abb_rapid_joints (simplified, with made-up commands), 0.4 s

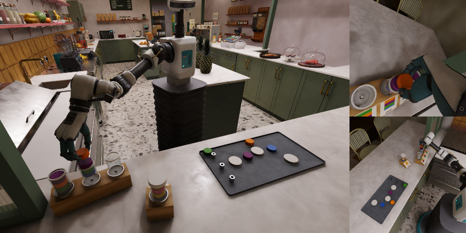R joints 32 63 68 35 -78 30, 429 -733 200, 0 0 -100, 62 -79 0, 35, tips 16 20 124, 24 70 125, 6 70 125, -10 43 55, -22 42 50. Torso joints 429. Base. Camera 984 -727 580, -73 49 -48, 57 82 -2
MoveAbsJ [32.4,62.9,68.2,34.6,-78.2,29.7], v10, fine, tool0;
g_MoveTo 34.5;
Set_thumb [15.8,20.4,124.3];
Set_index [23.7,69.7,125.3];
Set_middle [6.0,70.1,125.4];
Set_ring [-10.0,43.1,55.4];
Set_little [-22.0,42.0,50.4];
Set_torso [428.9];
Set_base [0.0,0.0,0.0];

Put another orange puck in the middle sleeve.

MoveAbsJ [31.0,62.8,68.3,34.7,-77.1,30.3], v30, fine, tool0;
g_MoveTo 19.5;
Set_thumb [17.9,49.4,116.3];
Set_index [21.7,53.7,121.3];
Set_middle [6.0,57.1,120.4];
Set_ring [-10.0,43.1,56.4];
Set_little [-21.3,41.1,50.9];
Set_base [0.0,-0.1,0.0];
